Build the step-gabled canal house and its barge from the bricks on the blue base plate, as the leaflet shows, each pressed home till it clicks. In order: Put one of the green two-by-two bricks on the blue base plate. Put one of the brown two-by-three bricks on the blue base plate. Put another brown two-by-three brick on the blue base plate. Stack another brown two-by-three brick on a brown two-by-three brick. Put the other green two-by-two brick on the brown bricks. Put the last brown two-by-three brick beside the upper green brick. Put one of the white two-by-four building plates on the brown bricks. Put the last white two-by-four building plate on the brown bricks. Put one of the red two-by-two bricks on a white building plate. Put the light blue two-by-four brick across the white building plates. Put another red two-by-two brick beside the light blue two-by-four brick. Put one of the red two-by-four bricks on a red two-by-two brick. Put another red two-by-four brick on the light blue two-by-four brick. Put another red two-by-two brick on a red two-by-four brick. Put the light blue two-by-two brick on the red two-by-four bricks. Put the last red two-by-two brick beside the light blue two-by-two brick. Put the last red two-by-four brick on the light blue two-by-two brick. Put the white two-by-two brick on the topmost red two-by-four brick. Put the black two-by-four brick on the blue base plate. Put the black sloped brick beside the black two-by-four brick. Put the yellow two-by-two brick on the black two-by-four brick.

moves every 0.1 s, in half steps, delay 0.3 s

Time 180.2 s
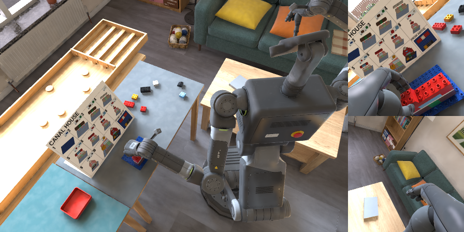C558 R640696497500600500494500600096t515488623i521606624m504606625r487607622l472604602e710682451 L447774366500600500585500448025t514473624i523433625m505433625r490457556l478458551e535750325

L500502502t501491498i499505499m500505499
L500500502t500501500i500499500m499500500
Lt500501500i500499500m499499500
L500496500t500501500i500498500m500498500
L502476502t501501500i500498500m500498500
L506456513500504500500t501506500i500494500m500494500r500501501l500501501
L524458546500516500500t501509500i500493500m501492500r500501502
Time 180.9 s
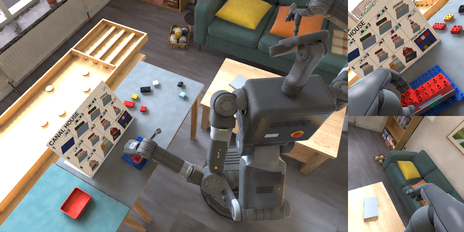C558 R640696497500600500494500600096t515488623i521606624m504606625r487607622l472604602e710682451 L447774366500600500585500448029t514476624i523431625m505431625r490457556l478458551e535750325

L543474581500528500500t500506500i500495500m501495500r500500505l501502505e485502506
L555488607500538500500r500501504l501501504e484510514
L562494618500544500500r500501507l501502504e475510517
L564498618500548500500t500499500m500501500l501501505e467508517
